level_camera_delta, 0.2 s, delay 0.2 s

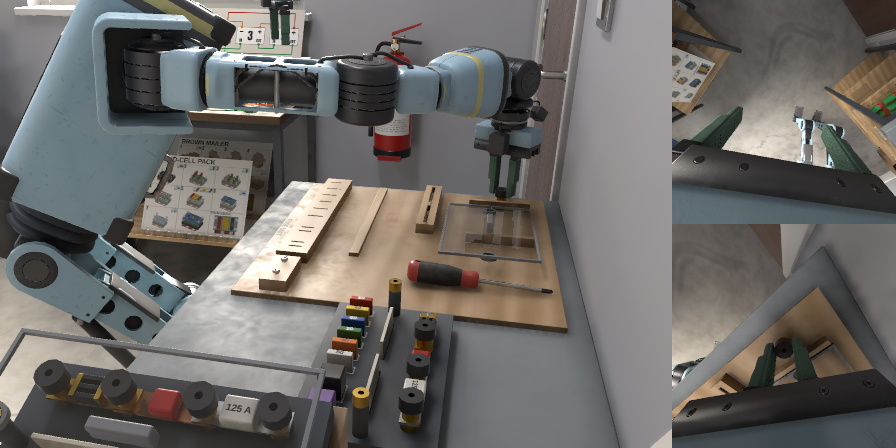R 316 417 1160, 0 100 0, 76 0 -65, 24. L -146 209 1744, 0 100 0, 30 0 -95, 110. Base. Camera 1255, 0 39 92, 100 0 0

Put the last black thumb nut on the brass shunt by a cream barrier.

R483427479500486500495 L500500500 B500500500
